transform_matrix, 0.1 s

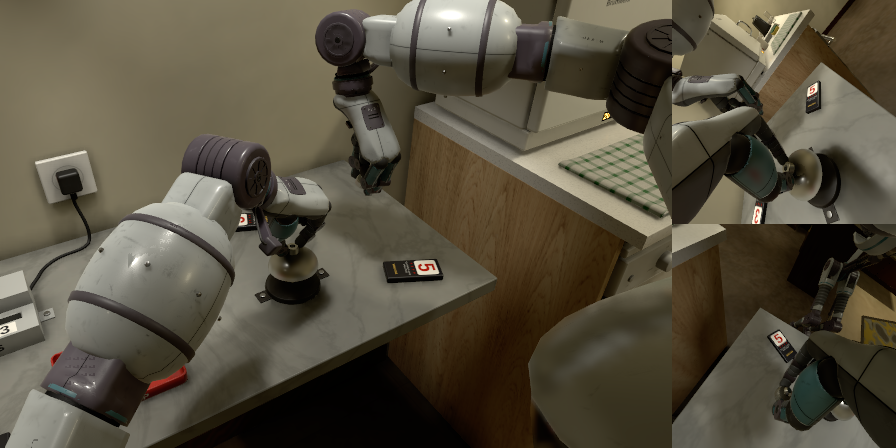R 739 -497 128, 32 -14 -94, -88 33 -34, 10, tips 21 36 153, 23 77 155, 9 55 79. L 741 -306 94, 34 -13 -93, 19 98 -6, 3, tips 22 -43 153, 24 -77 154, 9 -55 79. Camera 243 200 640, 51 -64 -58, -77 -64 2
right matrix: -0.359 -0.878 0.316 0.739 -0.933 0.333 -0.136 -0.497 0.014 -0.343 -0.939 0.128; gripper: 0.010; thumb: 0.021 0.036 0.153; index: 0.023 0.077 0.155; middle: 0.009 0.055 0.079
left matrix: -0.921 0.192 0.340 0.741 0.157 0.979 -0.128 -0.306 -0.357 -0.064 -0.932 0.094; gripper: 0.003; thumb: 0.022 -0.043 0.153; index: 0.024 -0.077 0.154; middle: 0.009 -0.055 0.079

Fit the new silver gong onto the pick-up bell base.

right gripper: 0.000; thumb: 0.022 0.043 0.152; index: 0.024 0.070 0.153; middle: 0.009 0.056 0.080
left matrix: -0.921 0.192 0.339 0.741 0.157 0.979 -0.127 -0.306 -0.357 -0.064 -0.932 0.095; gripper: 0.000; thumb: 0.025 -0.054 0.151; index: 0.025 -0.068 0.151
